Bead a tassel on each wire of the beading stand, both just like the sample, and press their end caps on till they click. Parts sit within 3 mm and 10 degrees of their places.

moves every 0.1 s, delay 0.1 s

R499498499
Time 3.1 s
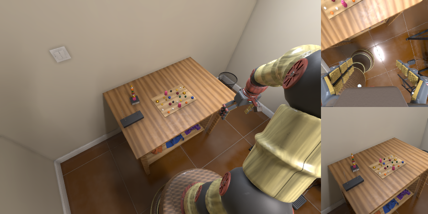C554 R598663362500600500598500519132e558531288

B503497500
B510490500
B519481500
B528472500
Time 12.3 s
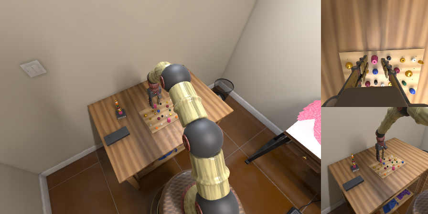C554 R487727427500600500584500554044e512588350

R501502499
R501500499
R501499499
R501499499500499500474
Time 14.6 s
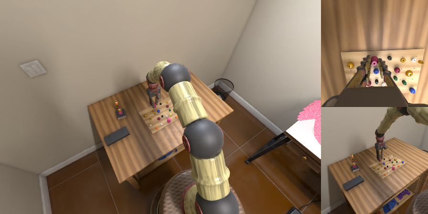C554 R485722424500600500584500555023e511584347

R471461472
R468462469
R467464468
R467465467
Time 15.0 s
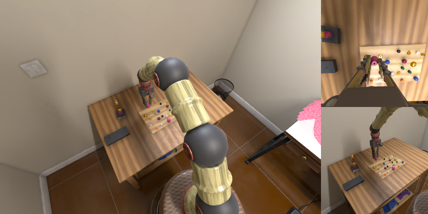C554 R473708414501600501584499555023e507574340

R466466467
R465467466
R464468465
R464470464
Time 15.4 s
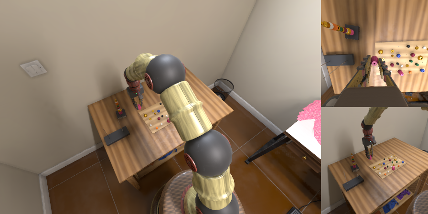C554 R459695400501600500584499555023e502563328

R463472464
R463474464
R462475464
R462478462
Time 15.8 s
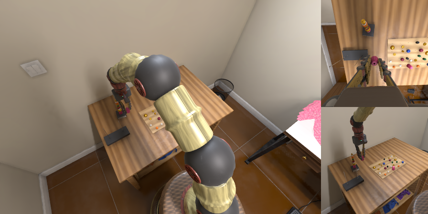C554 R441683384501600500584499555023e496555315

R461482461
R460487461
R461492462
R463498464
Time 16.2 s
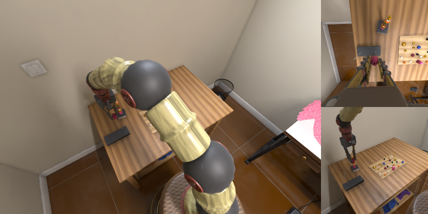C554 R426678370501600500584499555023e492553309

R469504470
R476507477
R485507485
R492505490
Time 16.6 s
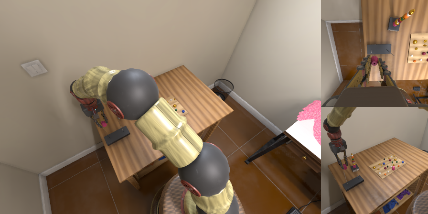C554 R413681358501600500583499555023e484555304

R498502495
R501500498
R501499499
R501499499
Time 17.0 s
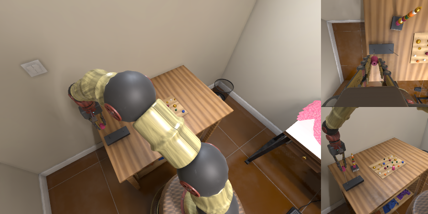C554 R412682357500600500584500555023e484556303

R501499499
hold
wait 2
R501499500
R500501500
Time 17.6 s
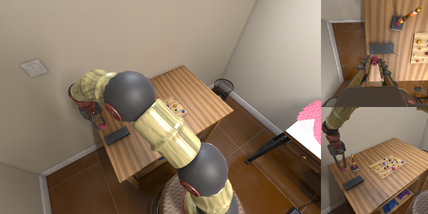C554 R412682357500600500584500555023e483556303

R498503500
R498503500
R499503500
R500503500
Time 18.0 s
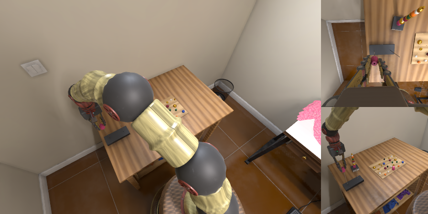C554 R411684358500600500584500555023e482557304

R501503500
R501503500
R501503499
R501502499
